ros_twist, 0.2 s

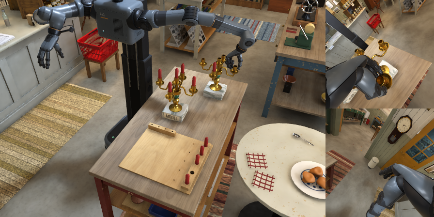R 606 -25 423, 0 0 -100, 100 0 0, 96, tips 17 -13 122, 29 106 123, 6 107 125, -18 107 121. L -109 756 242, 5 23 -97, 21 95 23, 35, tips 16 -21 123, 26 -73 125, 6 -73 125, -13 -40 66. Base. Camera 1508 1141 1205, -68 -38 -63, -49 87 0

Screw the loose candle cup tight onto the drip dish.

right_twist: {linear: {x: 0.000, y: 0.000, z: 0.000}, angular: {x: 0.00, y: 0.00, z: 0.00}}
right_gripper: {position: 0.096}
right_thumb: {thumb_x: 0.000, thumb_y: 0.000, thumb_z: 0.000}
right_index: {index_x: 0.000, index_y: 0.000, index_z: 0.000}
right_middle: {middle_x: 0.000, middle_y: 0.000, middle_z: 0.000}
right_ring: {ring_x: 0.000, ring_y: 0.000, ring_z: 0.000}
left_twist: {linear: {x: 0.000, y: -0.002, z: 0.000}, angular: {x: 0.01, y: 0.06, z: 1.99}}
left_gripper: {position: 0.035}
left_thumb: {thumb_x: 0.000, thumb_y: 0.000, thumb_z: 0.000}
left_index: {index_x: 0.000, index_y: 0.000, index_z: 0.000}
left_middle: {middle_x: 0.000, middle_y: 0.000, middle_z: 0.000}
left_ring: {ring_x: 0.000, ring_y: 0.000, ring_z: 0.000}
cmd_vel: {linear: {x: 0.000, y: 0.000}, angular: {z: 0.00}}
